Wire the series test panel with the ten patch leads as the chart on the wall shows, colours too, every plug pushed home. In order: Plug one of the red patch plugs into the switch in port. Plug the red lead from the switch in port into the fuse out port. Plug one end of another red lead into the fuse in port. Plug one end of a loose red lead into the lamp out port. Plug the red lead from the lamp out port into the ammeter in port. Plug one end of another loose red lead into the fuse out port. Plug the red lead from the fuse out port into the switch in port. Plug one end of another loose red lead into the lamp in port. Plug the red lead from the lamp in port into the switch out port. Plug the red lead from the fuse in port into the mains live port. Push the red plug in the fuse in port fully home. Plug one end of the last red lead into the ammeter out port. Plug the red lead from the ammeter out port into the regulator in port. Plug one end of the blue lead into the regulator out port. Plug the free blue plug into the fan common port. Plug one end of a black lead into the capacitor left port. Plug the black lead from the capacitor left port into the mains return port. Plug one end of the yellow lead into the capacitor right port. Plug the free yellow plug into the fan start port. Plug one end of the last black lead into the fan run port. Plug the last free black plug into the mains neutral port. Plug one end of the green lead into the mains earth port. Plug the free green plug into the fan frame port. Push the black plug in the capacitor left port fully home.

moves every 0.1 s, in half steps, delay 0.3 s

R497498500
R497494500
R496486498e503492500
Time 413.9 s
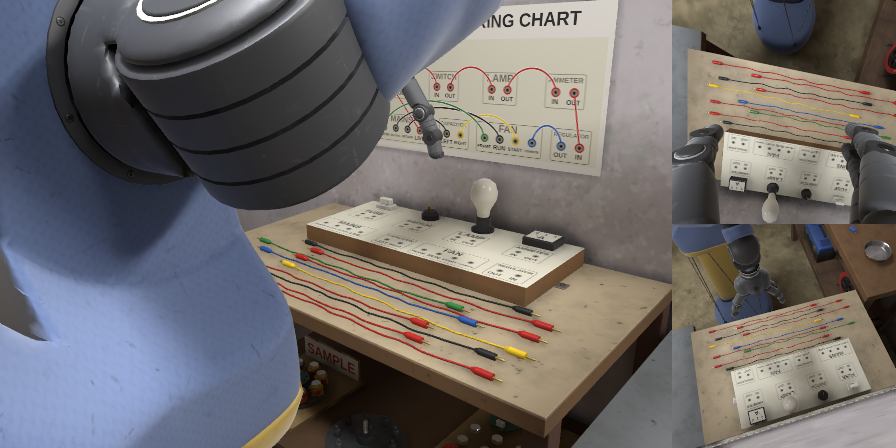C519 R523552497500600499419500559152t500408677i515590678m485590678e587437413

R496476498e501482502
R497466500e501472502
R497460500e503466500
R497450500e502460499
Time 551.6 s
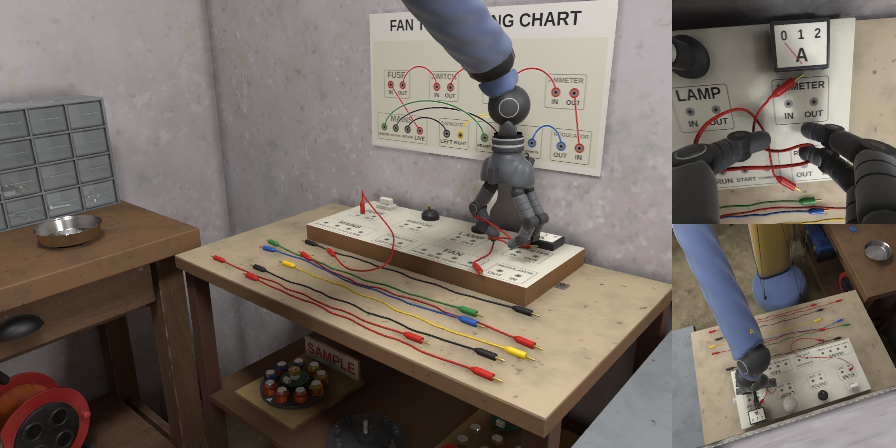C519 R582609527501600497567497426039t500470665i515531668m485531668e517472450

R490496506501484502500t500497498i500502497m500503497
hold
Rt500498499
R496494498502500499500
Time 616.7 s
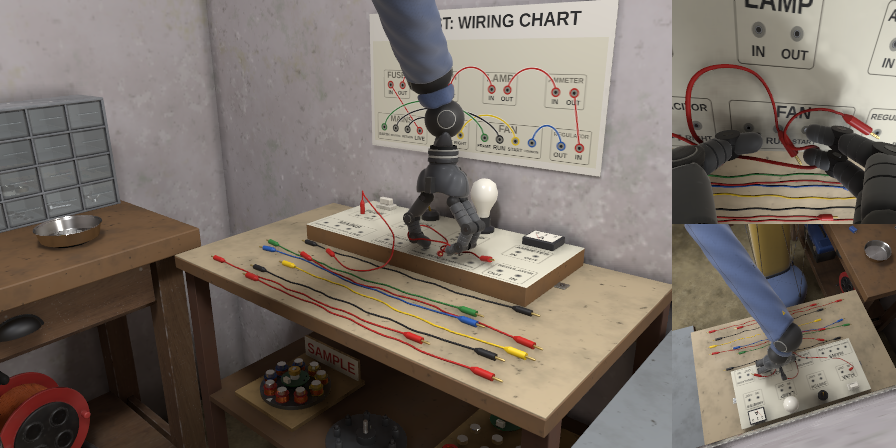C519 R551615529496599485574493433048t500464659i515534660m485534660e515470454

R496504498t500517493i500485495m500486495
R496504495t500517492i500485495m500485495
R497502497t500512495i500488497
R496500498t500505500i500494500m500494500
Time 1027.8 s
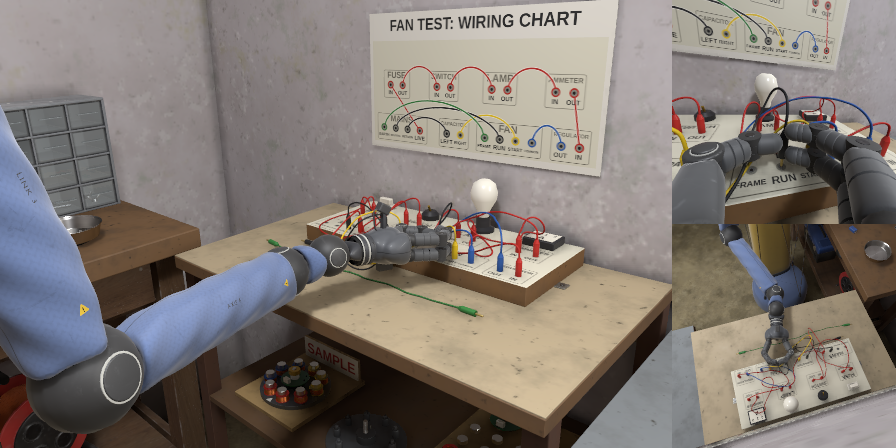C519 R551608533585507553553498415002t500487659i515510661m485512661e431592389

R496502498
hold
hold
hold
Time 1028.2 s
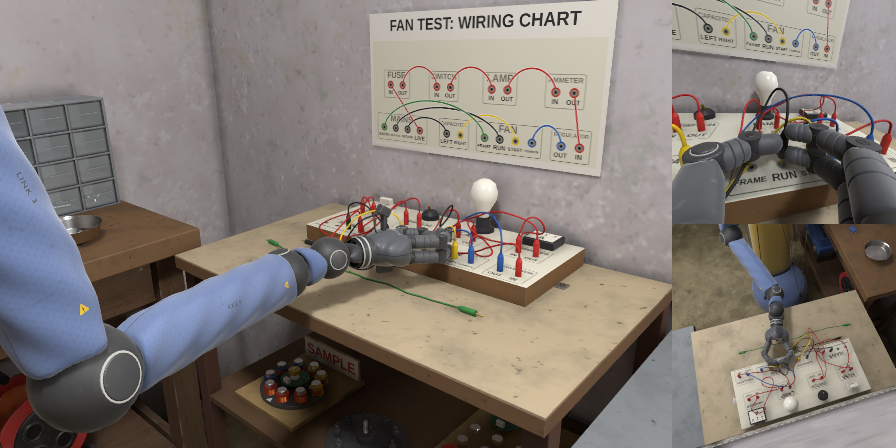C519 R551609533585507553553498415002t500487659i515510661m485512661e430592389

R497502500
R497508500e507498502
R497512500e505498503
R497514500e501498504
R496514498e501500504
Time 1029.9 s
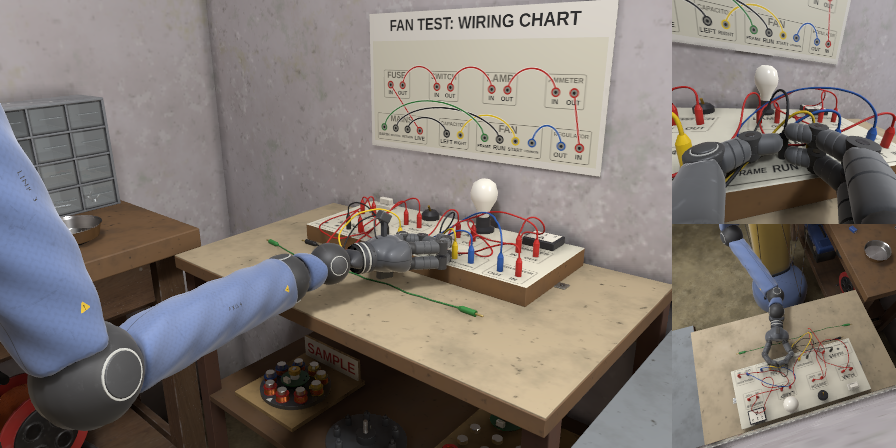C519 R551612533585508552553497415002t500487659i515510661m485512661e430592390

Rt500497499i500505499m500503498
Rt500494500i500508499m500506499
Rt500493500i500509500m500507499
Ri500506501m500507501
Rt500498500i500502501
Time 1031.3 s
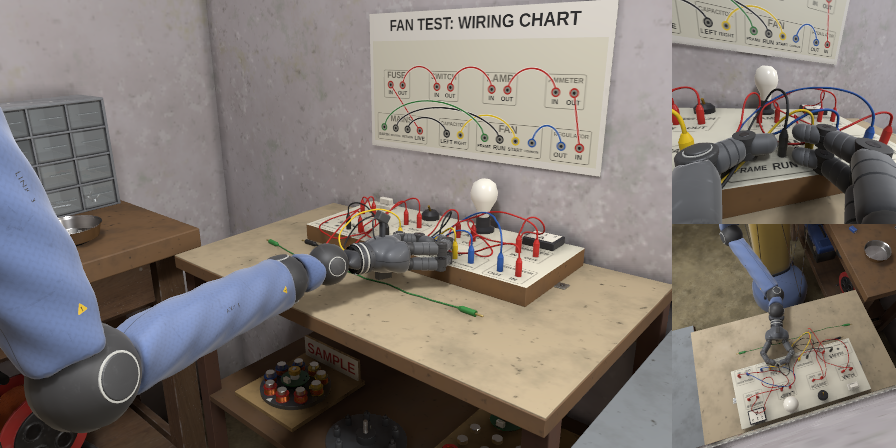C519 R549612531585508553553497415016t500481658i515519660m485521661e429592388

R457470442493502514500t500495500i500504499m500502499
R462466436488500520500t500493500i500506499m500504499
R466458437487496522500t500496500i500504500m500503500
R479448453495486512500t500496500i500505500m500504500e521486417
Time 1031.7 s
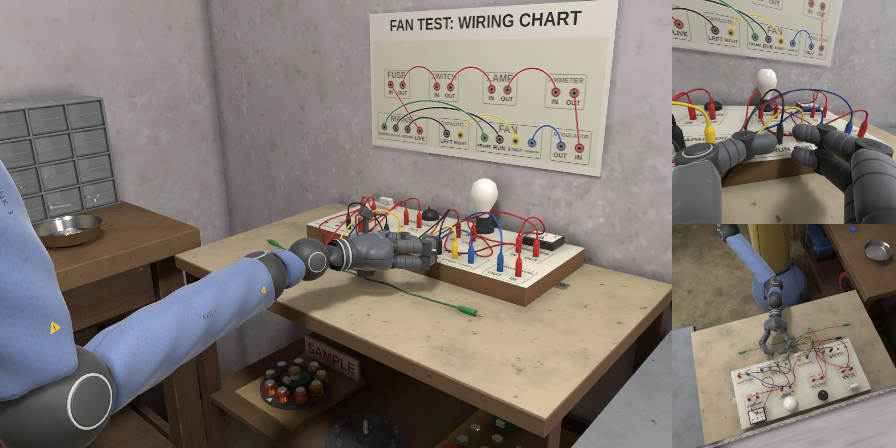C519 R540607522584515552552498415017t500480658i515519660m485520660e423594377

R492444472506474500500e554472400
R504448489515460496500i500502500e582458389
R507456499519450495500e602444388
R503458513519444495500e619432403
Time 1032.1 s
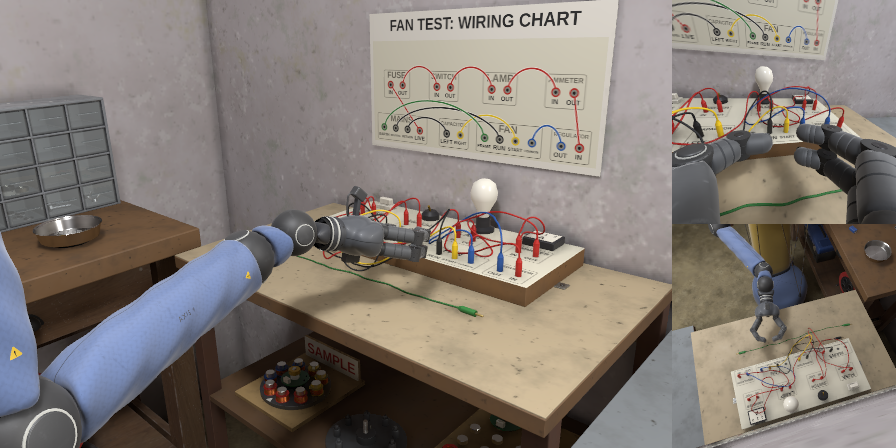C519 R535599512578525557559499419027t500475658i515524660m485524660e423593364

R497460524518438493500
R487462537515434490500
R476466546514434488500
R468468555511436488500
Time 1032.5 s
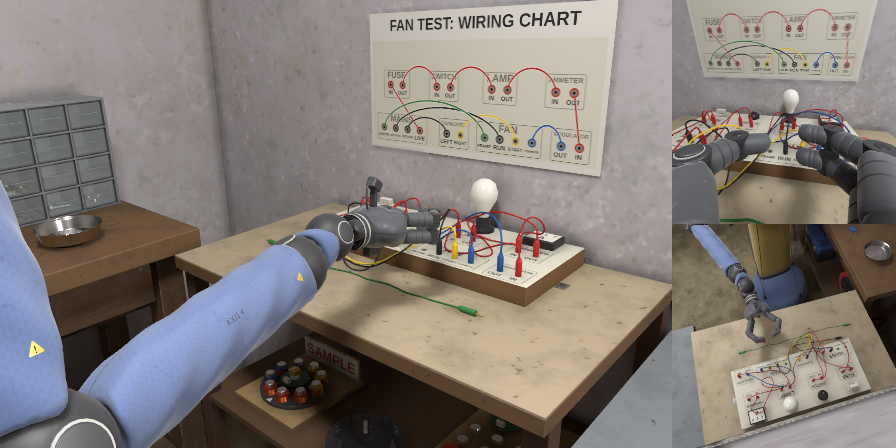C519 R535588515548511587587505451030t500473658i515525660m485525660e449578340

R459470563507438486500
R453474565504444483500e608442561
R451478562501450483500e590454573
R449480561501452483500e577462582
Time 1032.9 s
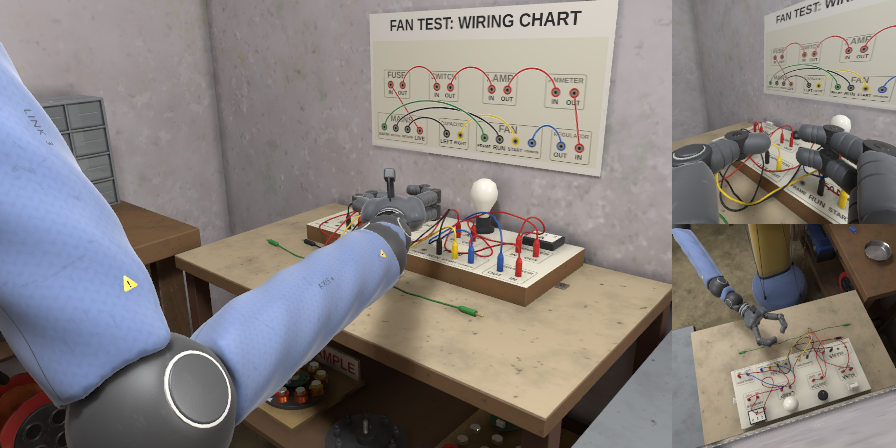C519 R527582528505501600600498495030t500473658i515525660m485526660e473566344

R448484559500456482500e575458589
R450486558499460480500e573450590
R450490558499462480500e570446593
R448494557499464480500
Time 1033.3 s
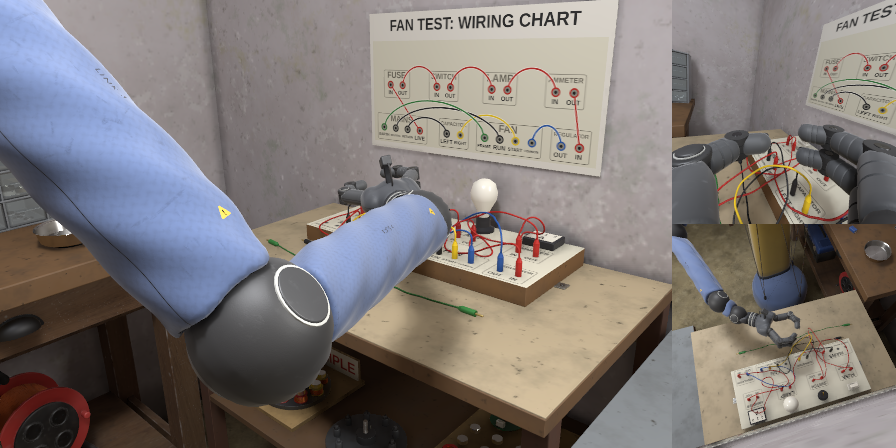C519 R515579541472501596595485528030t500473658i515525660m485526660e489558360

R448494554498464478500
R449496551497464474500
R450500550497466474500
R452502548497468471500
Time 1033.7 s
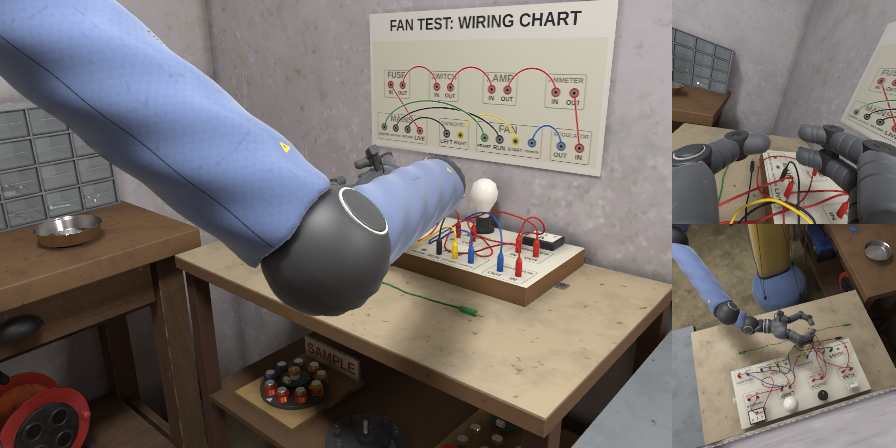C519 R503579554447506585580471552030t500473658i515525660m485525660e501548379

R452502545497468469500
R452506543496466467500
R454510539496466464500
R456512537495466460500
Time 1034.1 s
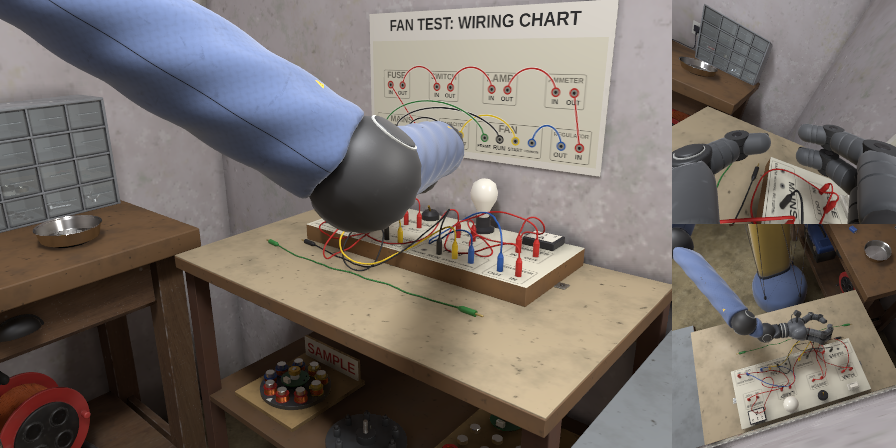C519 R491580564431520570558457569030t500473658i515525660m485526660e510535401

R459518532494464455500
R459520529493462451500
R464524525492462447500
R467526520492462444500
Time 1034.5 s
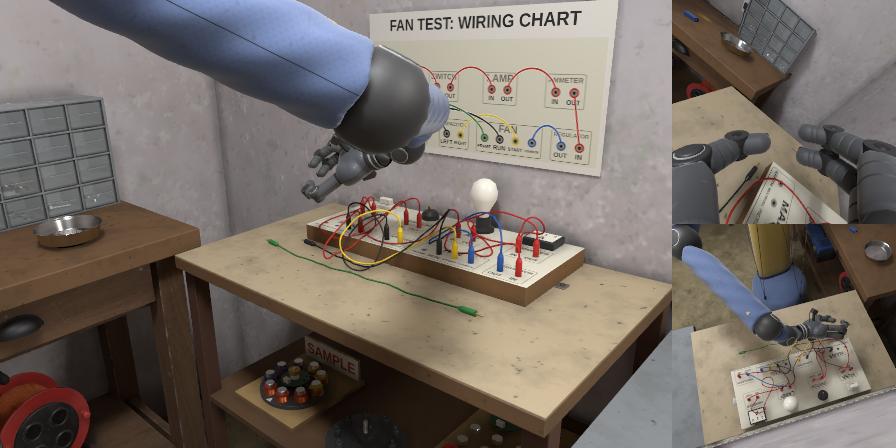C519 R483584571424539553529447580030t500473658i515525660m485526660e513523419

R472528513491462442500e481412608
R476532509490462441500
R483534504490464441500
R483538499490464441500
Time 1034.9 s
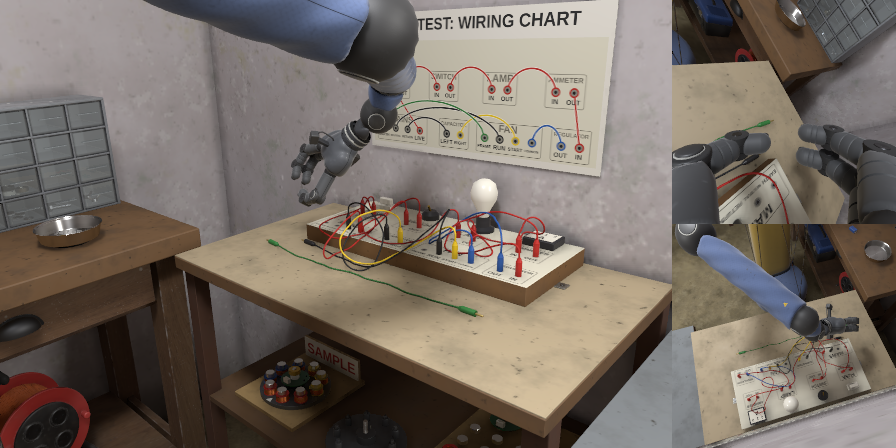C519 R476593575436573526477450583030t500473658i515525660m485526660e512500447

R488542495488466439500
R491544492490468441500
R494540492492474450500
R495538491492480460500
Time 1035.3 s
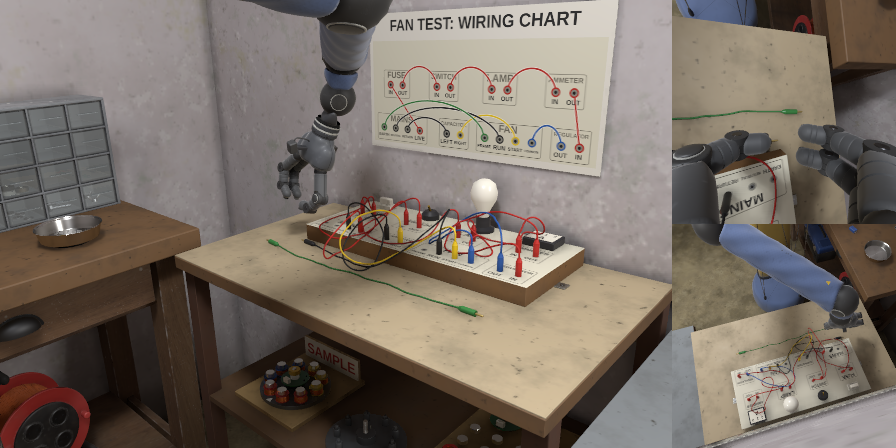C519 R475603575469595507438475574030t500473658i515525660m485526660e505488464

R495532494494486471500
R495524497496492483500
R495516497498496491500
R494508500e487502513
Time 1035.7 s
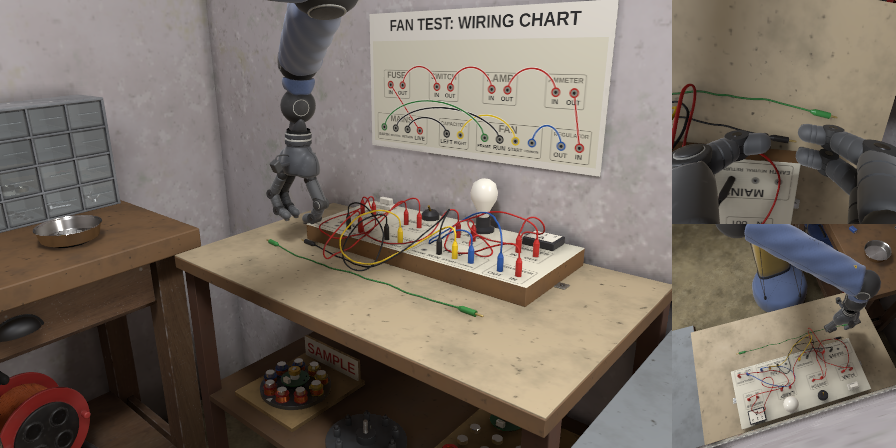C519 R476611573496600500423498564030t500473658i515525660m485526660e499485473

R496502498
hold
hold
hold
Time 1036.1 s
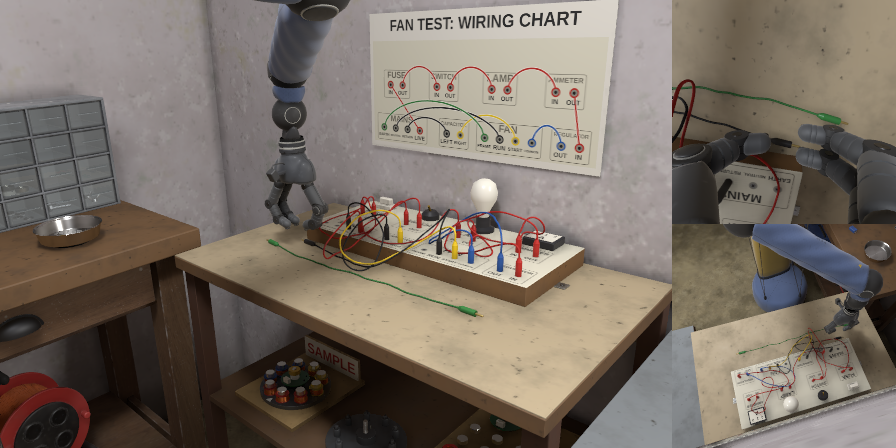C519 R476614573502600498421503561030t500473658i515525660m485526660e495485477

hold
R508520488502496499500
R520538478
R526536484500498500500
R523522499
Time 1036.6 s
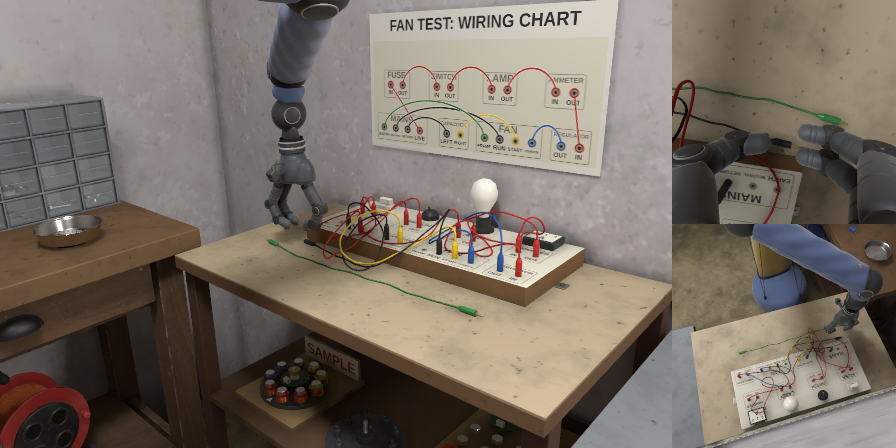C519 R476615573502600499421503561030t500473658i515525660m485526660e495485477

R521514509
R518508516
R512508514
R505512506
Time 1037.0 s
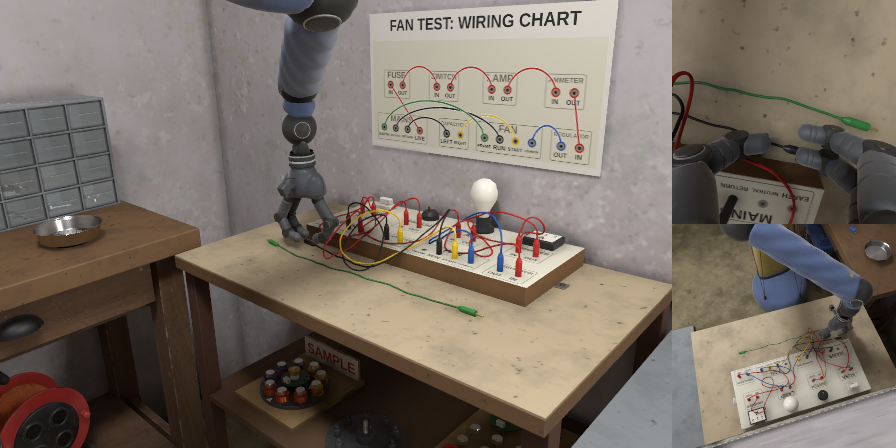C519 R482623571502600499420503560030t500473658i515525660m485526660e495489475

R501512502
R499510498
R499510496m500502503
R499508496499500498500m500503504
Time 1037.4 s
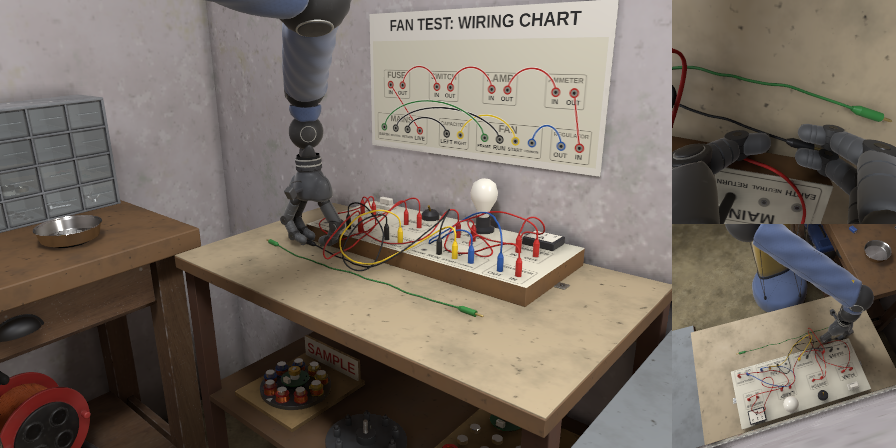C519 R484625573502600499420502560029t500473658i515525660m485524658e493491477

hold
Rm500504505
Rm500504506
hold
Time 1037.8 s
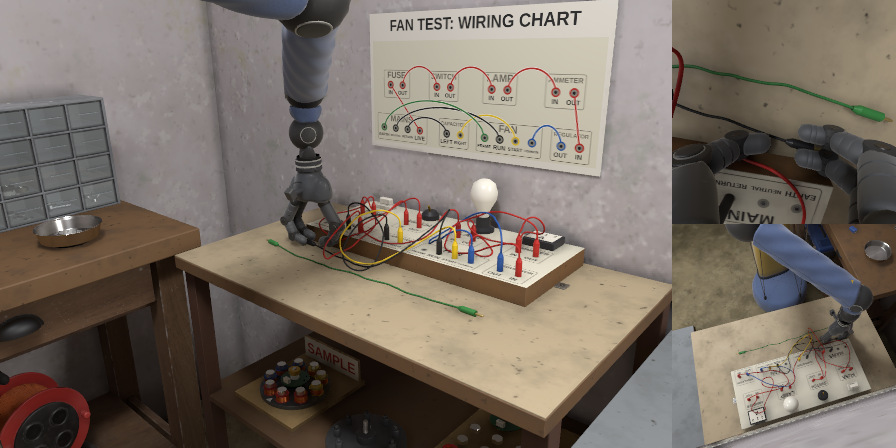C519 R484625574502600499420502560029t500473658i515525660m485524657e493491477

Rm500505506
Rm500506506
R498506494m500506506
R498496494
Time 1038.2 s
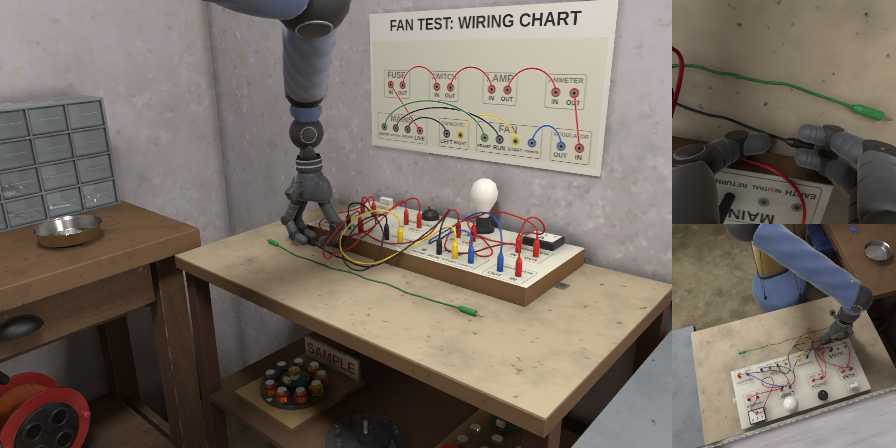C519 R484625574502600500420502560029t500473658i515525660m485524658e493491477

R500492494m500506506
R509494492m500506505
R512500490
R508508491m500503502
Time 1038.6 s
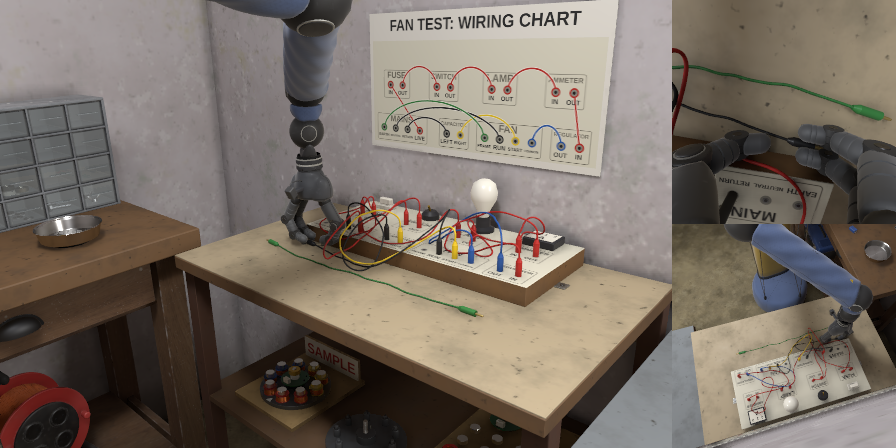C519 R485624573502600499420502560030t500473658i515525660m485526662e494490476

R502508496m500498497
R499506498m500496495
R496504498m500496496
hold
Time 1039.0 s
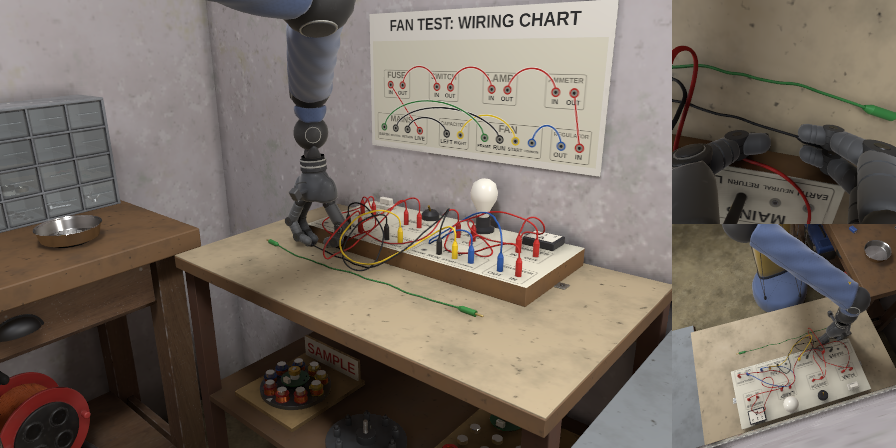C519 R487625572502600499420503560032t500473658i515525660m485531665e495491475

Rm500499499
R499498498
hold
hold
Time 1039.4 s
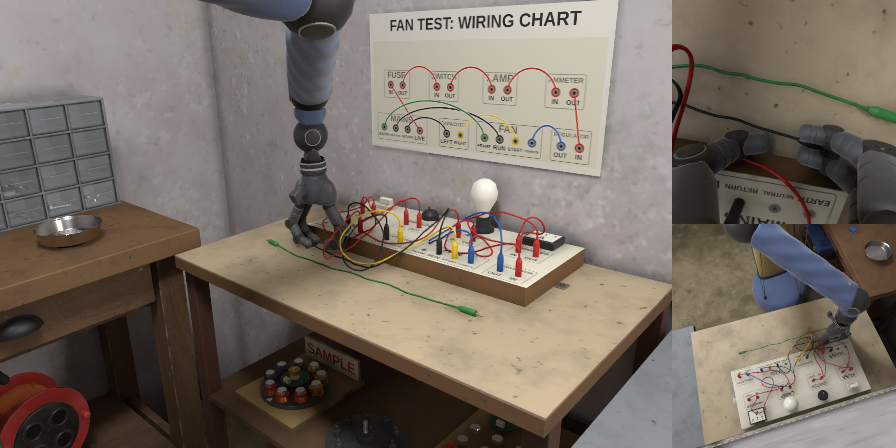C519 R487626572503600498420503560030t500473658i515525660m485526660e494491476

hold
R490498498
R483498496
R475498489
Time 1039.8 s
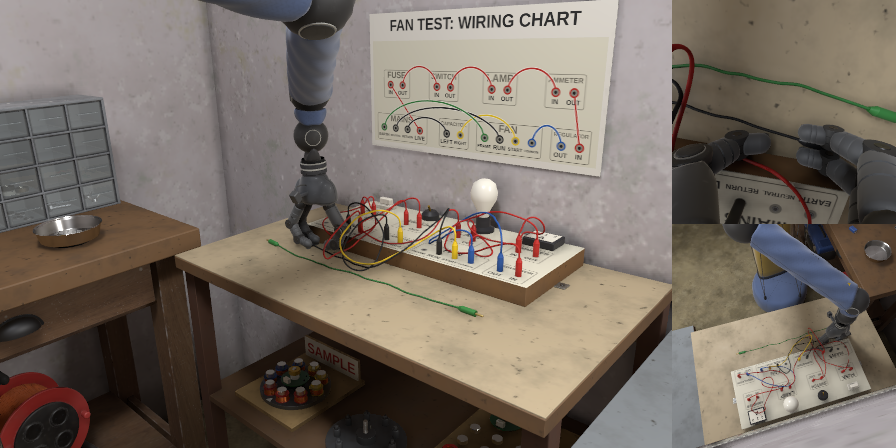C519 R487627572503600499420503560030t500473658i515525660m485526660e494492476

R467498486
R465498480e503500497
R467498476
R471498478
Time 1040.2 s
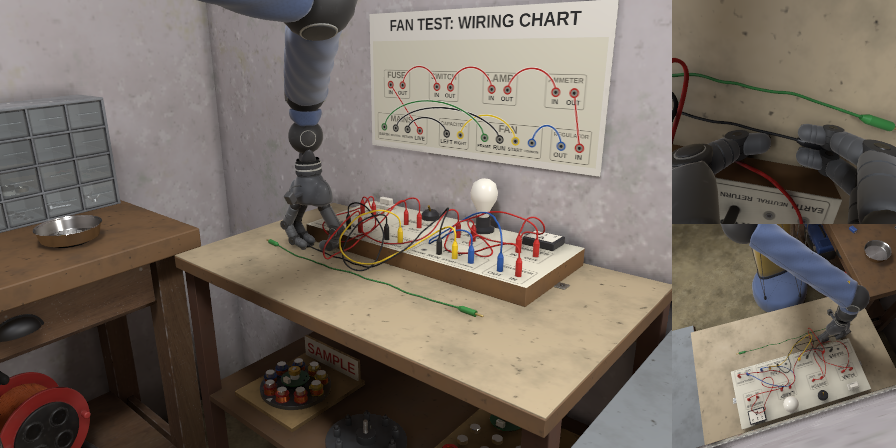C519 R484627570503600499420503560030t500473658i515525660m485526660e495492475

R476496481
R485492489
R495486497
R497472500
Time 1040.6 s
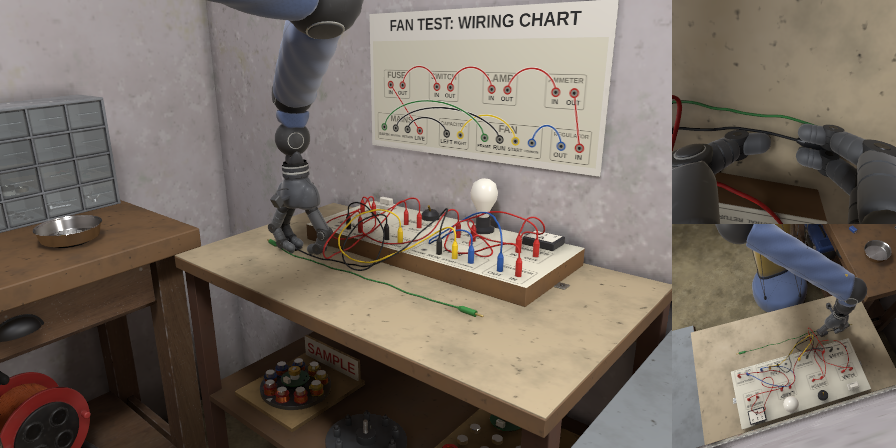C519 R477626565503600499420503560030t500473658i515525660m485526660e498491472

R497458500500496500500
R493460501500480500500t500502499i500498499m500498499
R487472503499460498500t500499500i500500501m500500501
R487480506500448497500t500502499i500498499m500498499
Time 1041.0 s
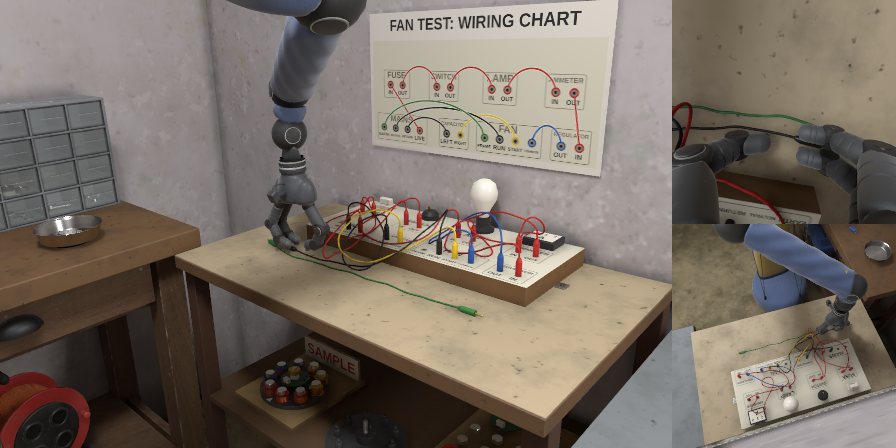C519 R476622565503600499420503560030t500473658i515525660m485526660e499490471

R488482507503440497500t500505498i500496499m500496499e499468511
R491486505505438496500t500501500i500499500m500499500
R491486505506438495500t500499501i500501501
R493490504507438496500m500502501
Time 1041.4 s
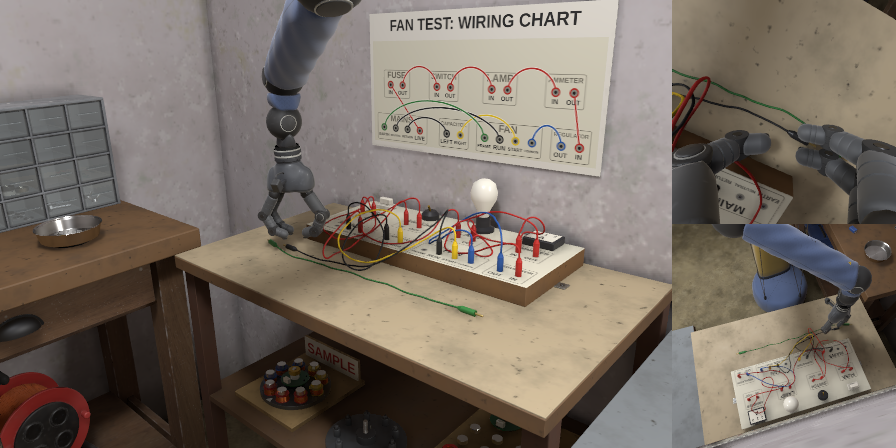C519 R474617566504600501403504525026t500475657i515524659m485524659e500482472

R495490504507438496500
R497492503507440496500e509474495
R495494504507442499500
R494494505506448500500
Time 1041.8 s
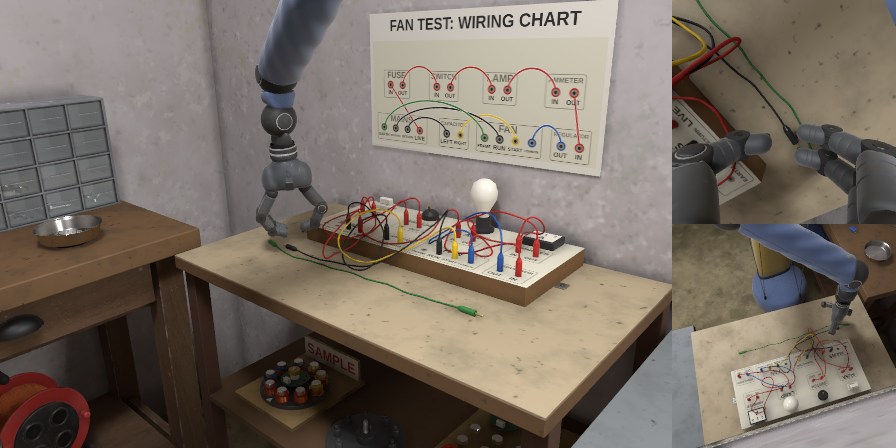C519 R473615567505600509403507477027t500474658i515524660m485524660e503475471

R494498502503458500500
R495500504501472502500
R497502503501482502500
R497502500500490500500
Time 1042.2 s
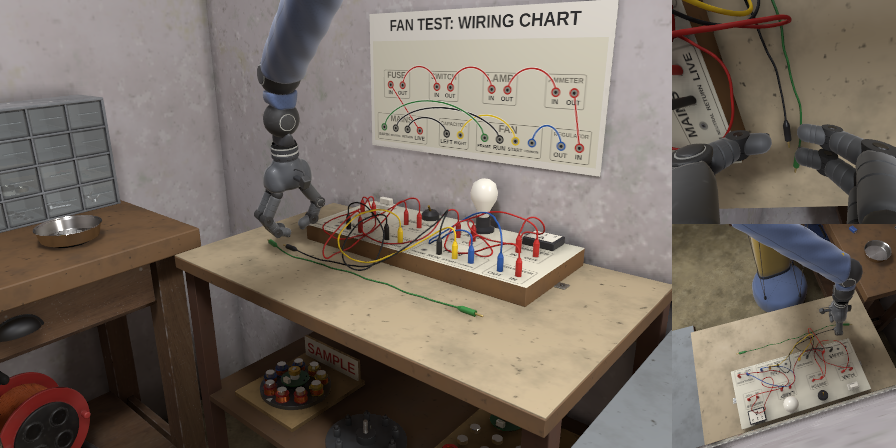C519 R472614568501599514419509441028t500474659i515524660m485524660e504471470

R497500500500494500500
hold
R496498498
hold
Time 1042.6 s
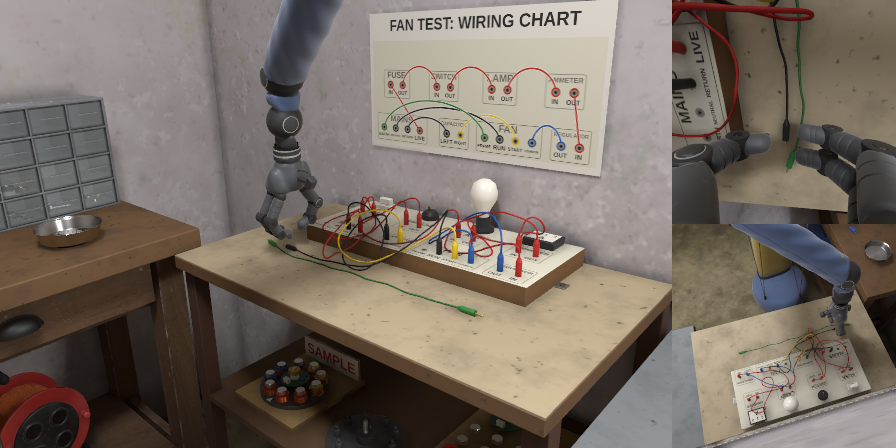C519 R472615569499599514426508434028t500474659i515524660m485524660e504470470

hold
hold
R494520502t500506500i500495500m500495500
R491540505500498500500
R493538504i500495500
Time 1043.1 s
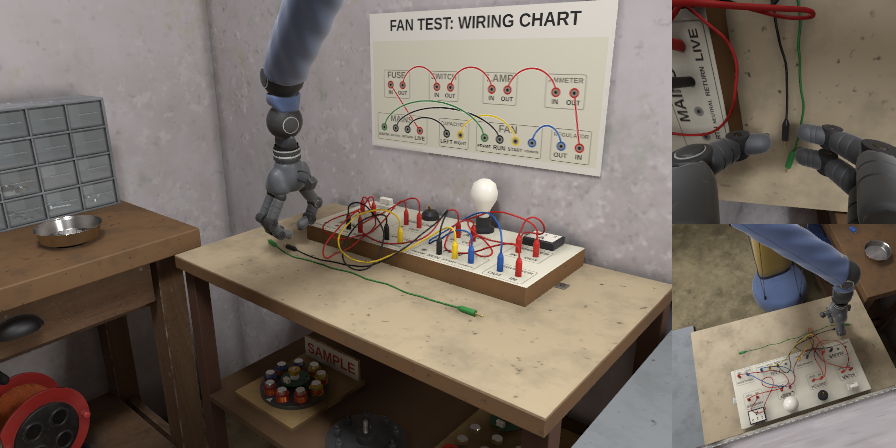C519 R472615568499599514426508433028t500474659i515524660m485524660e504470470

R496526501t500503500i500495500m500495500
R497520500t500502500
R499516498t500499500i500499500m500499500e492512506
R497512497t500505497i500495498m500495498
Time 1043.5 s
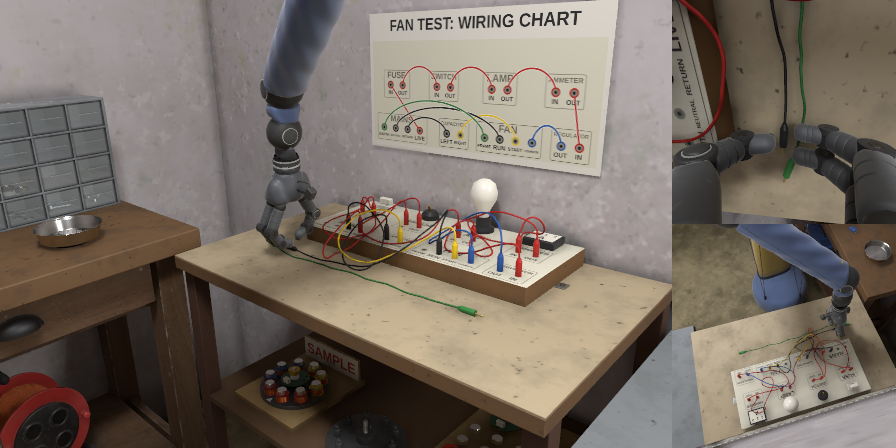C519 R471623569498599513426508433018t500480658i515520660m485520660e502476472

R496508498t500501499i500498499m500499499
R497504500t500505497i500495498m500495498
Rt500500501i500500501m500500501
Rt500499502i500502502m500501502
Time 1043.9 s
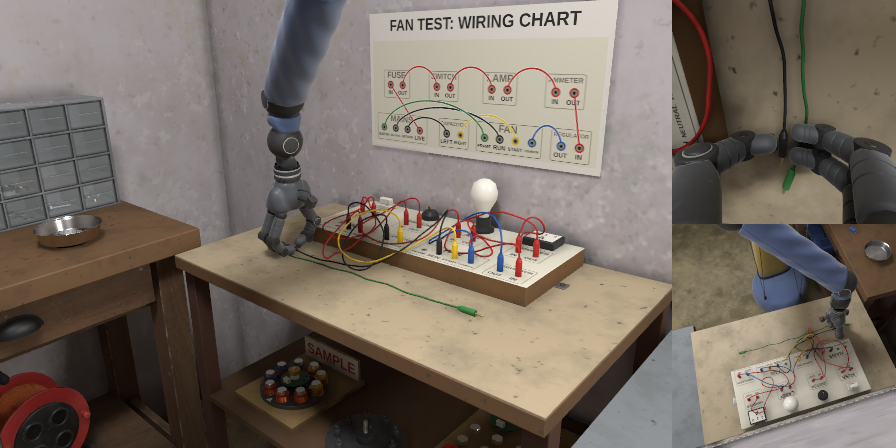C519 R471627569498599514426508433011t500482657i515516659m485516659e501478473

Rt500501502i500499502m500498502
R497502500t500504501i500497502m500496501
Rt500505500m500495500
Rt500501500i500501501m500495500
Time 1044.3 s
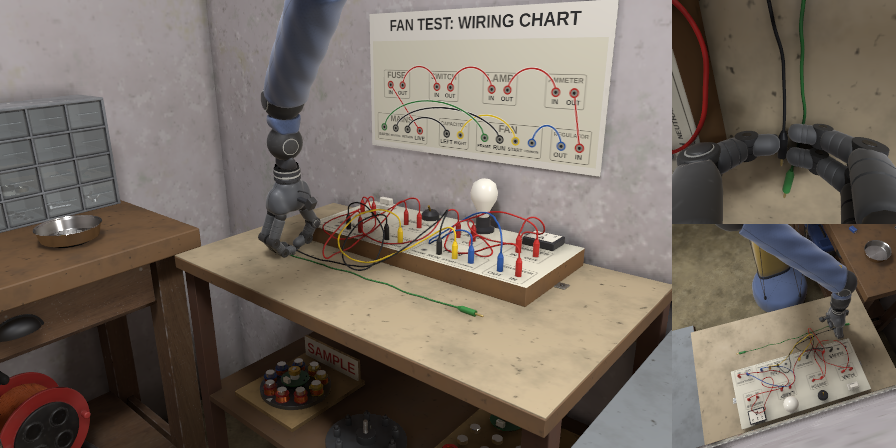C519 R471627569499599514426508433009t500483658i515515659m485515660e501478473

Rt500503498i500498499m500497498
Rt500504498m500496498
Ri500497500
Rt500505498i500497500m500496498
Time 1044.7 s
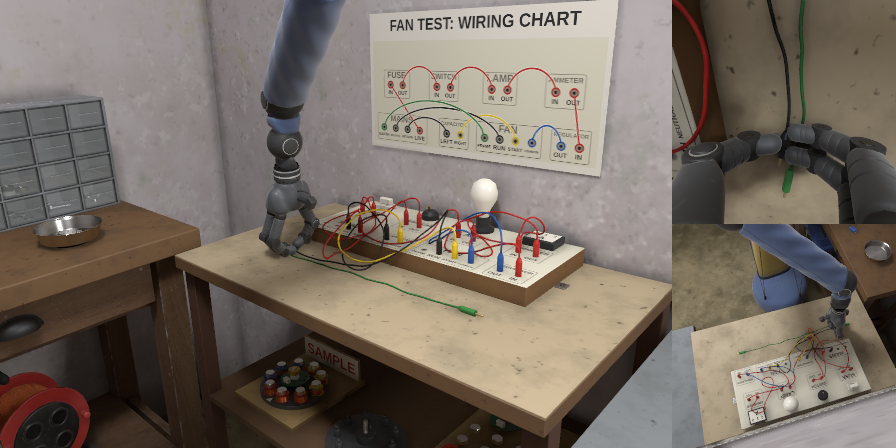C519 R471627569498599513426508433005t500485659i515513659m485512661e501478473

Rt500505497
Ri500496499m500495497
hold
Rt500506497i500495499m500494497
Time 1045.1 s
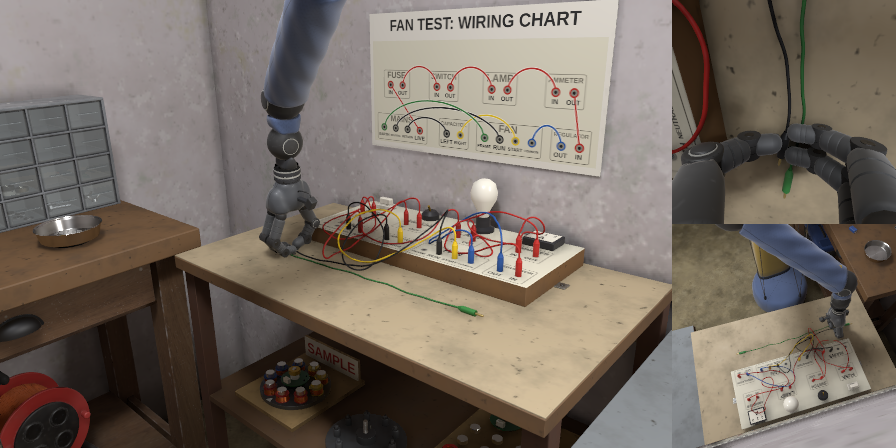C519 R471627569498599513426508433004t500486659i515513659m485512660e501478473

hold
Rt500507496m500493497
R497496500t500508495i500494498m500493496
R497488500
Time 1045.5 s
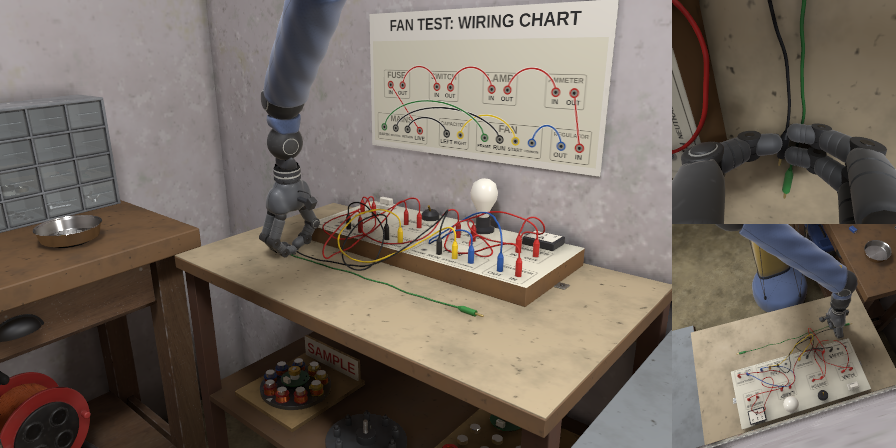C519 R471627569498599513426508433004t500486659i515513659m485512660e501478473

R497478500t500509495i500494497m500492496
R499464498502498499500
R504450499509486495500t500510494i500493496m500491495
R510444502519472492500
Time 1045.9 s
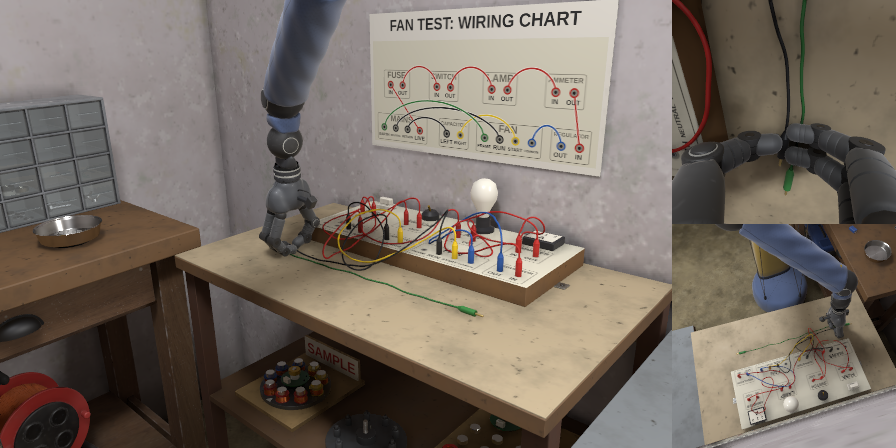C519 R471625569498599514426508433003t500486658i515512659m485512660e501476472

R514450504527462485500t500511494i500492496m500490495
R519460507533456477500e537464454
R515470511534456469500t500512493i500491496m500489495e531490456
R512476514532460460500t500512492i500491495m500488494e526510460
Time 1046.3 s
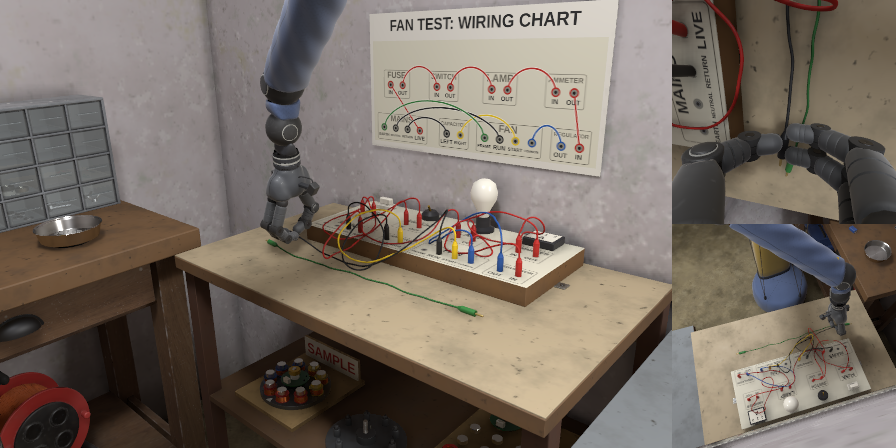C519 R473615570501597524438519424003t500486659i515512659m485512660e508468465

R509482514527466454500e517528470
R507482518524472448500t500513491i500490494m500487493e507530486
R507482518521478444500e494536502
R506484516515484440500t500514491i500489494m500486493e483538520
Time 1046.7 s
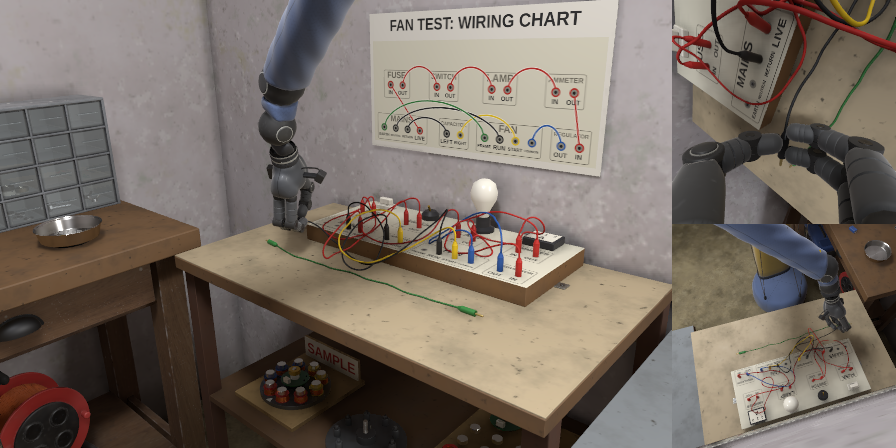C519 R477610573511589545468546417003t500487659i515512660m485512661e513466459

R506484516510488437500e470540536
R507484518506492435500t500515490m500486492e462538548
R510484515501496436500t500516490i500488494m500485492e449532561
R512484514497500434500
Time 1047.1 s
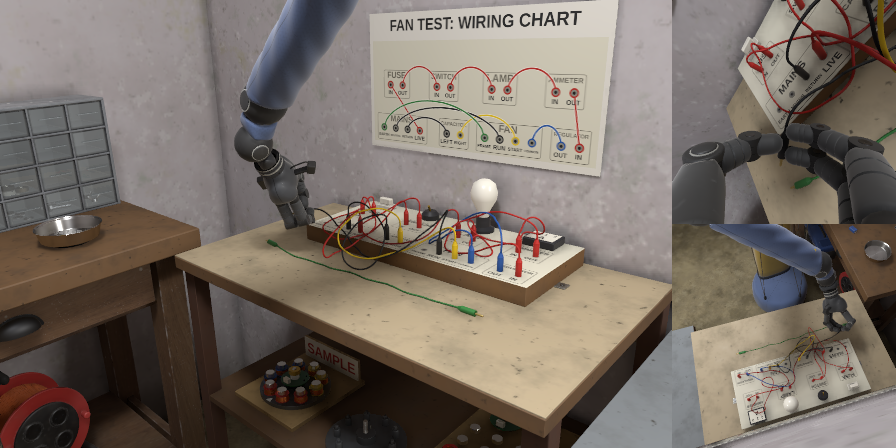C519 R480605578538569562512563423002t500487659i515511660m485512661e510474461

R516484516494502434500t500517489i500487493m500484491
R520488512490502435500
R528490508487504435500t500518488i500486492
R532496507484506438500
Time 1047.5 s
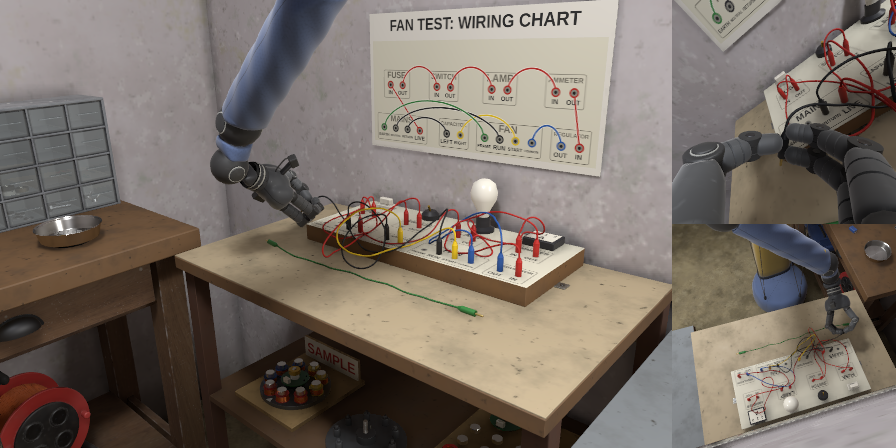C519 R484601581563545564542549424002t500487659i515511660m485512661e499480473

R532506504483506446500
R530512501485504458500
R522518498490504472500
R513518497494504484500
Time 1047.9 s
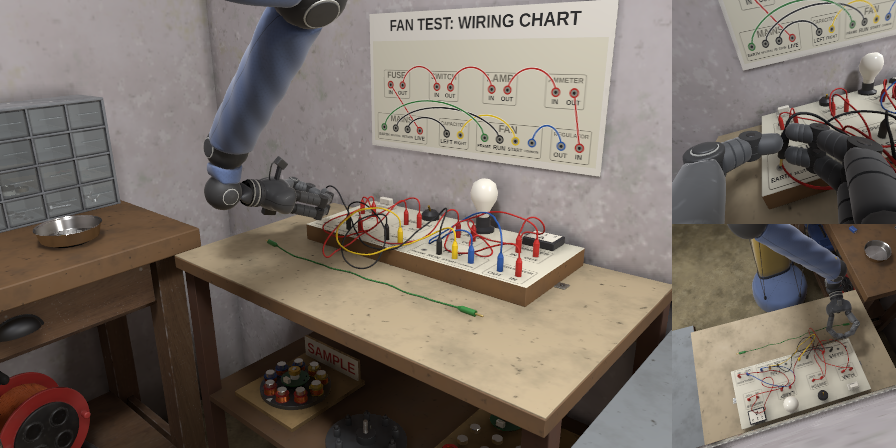C519 R492599583578519559557517419002t500487659i515511660m485512661e489493480

R505516496
R502506499500500497500
R500502500
hold
